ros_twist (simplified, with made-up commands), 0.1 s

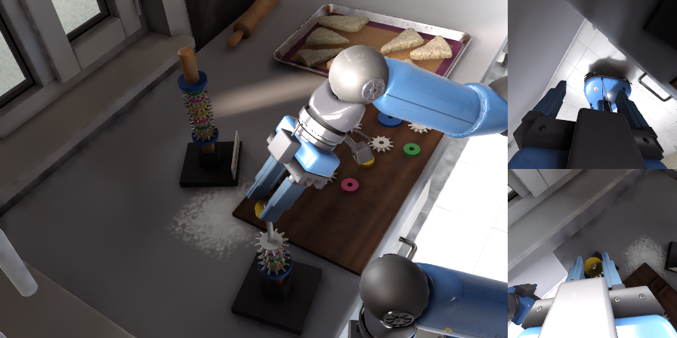R 657 102 259, 56 36 -74, 53 -85 0, 35. L 488 257 82, 0 0 -100, 0 -100 0, 94. Base. Camera 550 561 818, 17 -67 -72, -98 -14 -10

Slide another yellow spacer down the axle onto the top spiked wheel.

right_twist: {linear: {x: 0.003, y: -0.001, z: -0.029}, angular: {x: 0.00, y: 0.00, z: 0.00}}
right_gripper: {position: 0.025}
left_twist: {linear: {x: 0.000, y: 0.000, z: 0.000}, angular: {x: 0.00, y: 0.00, z: 0.00}}
left_gripper: {position: 0.094}
cmd_vel: {linear: {x: 0.000, y: 0.000}, angular: {z: 0.00}}
